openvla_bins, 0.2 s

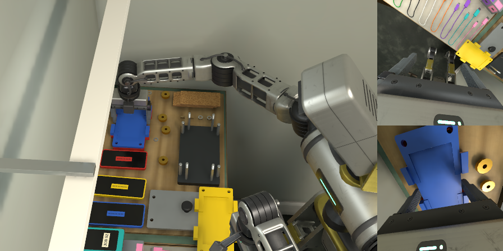R -187 -21 1643, -3 64 77, 100 5 0, 99. L 123 295 1104, -4 64 76, -31 -73 60, 110. Base. Camera 2103, 4 -65 -76

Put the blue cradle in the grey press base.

128 127 127 128 128 128 207 128 128 128 128 128 128 255 128 128 128
